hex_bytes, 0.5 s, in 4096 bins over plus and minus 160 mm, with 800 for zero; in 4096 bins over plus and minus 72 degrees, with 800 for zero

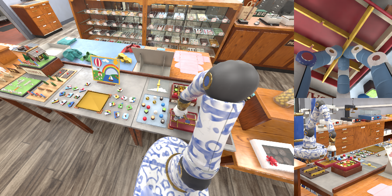R 233 683 332, 7 100 -2, -97 7 24, 0, tips 0 -9 146, 6 5 146, -6 5 146. Base. Camera 714, 0 80 61, 100 0 0

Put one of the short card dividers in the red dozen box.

804805886800800800FFF800800800800800800800800800800800800
